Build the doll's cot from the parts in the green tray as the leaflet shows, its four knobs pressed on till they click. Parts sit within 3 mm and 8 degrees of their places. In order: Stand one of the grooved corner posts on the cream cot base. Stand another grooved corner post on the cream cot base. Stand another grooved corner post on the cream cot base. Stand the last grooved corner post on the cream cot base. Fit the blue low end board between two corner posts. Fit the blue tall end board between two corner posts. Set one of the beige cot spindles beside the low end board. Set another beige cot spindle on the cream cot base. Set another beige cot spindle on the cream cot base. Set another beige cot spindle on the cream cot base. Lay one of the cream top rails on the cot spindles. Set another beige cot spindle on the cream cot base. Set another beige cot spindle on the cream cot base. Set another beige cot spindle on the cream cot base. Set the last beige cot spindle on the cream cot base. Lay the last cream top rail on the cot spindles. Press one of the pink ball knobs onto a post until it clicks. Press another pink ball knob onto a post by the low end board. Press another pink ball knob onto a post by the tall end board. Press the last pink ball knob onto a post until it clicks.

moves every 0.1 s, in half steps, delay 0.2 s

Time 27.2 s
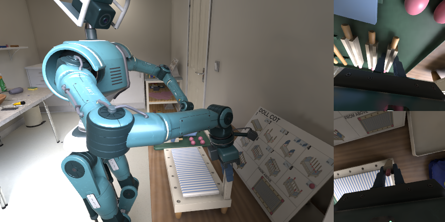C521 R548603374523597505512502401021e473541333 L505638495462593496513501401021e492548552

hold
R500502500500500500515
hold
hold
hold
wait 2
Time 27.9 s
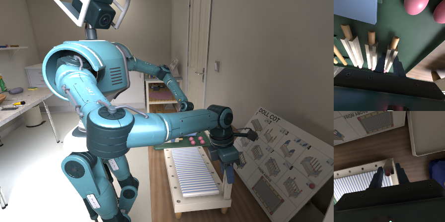C521 R548604374523597505512502401036e473541333 L505638495462593496513501401021e492548552

R500490500
R500470500
R498446504 L500490500
R496428508500498498500e502468494 L500472500
R487424528498492496500 L502450494498498504500
R474426555496482492500 L509432484494494508500
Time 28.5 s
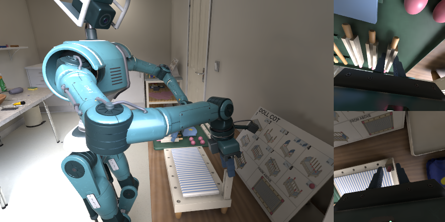C521 R548596375523597505512502401036e473539332 L505636495462593496513501401021e492548552

R465434577496476488500 L515428473488490514500
R461440585496474486500 L521432461481486517500
R459446587496474486500 L524440451479482521500
R459452591496474486500 L526440447479482523500
R459458593496474486500 L526440449477482523500
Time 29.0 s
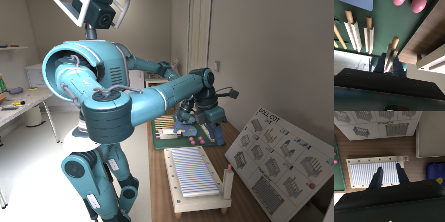C521 R540578392532595507530497405036e474533332 L509619488454587483522493403021e493543553

R457462597496472488500 L526440449477482523500
R455464596496472488500e543484538 L526442449477482523500
R455468596496474486500 L526440449479482523500e515498477
R455470596496474486500 L528440451479480521500
R452470598495474486500 L530438449477480521500
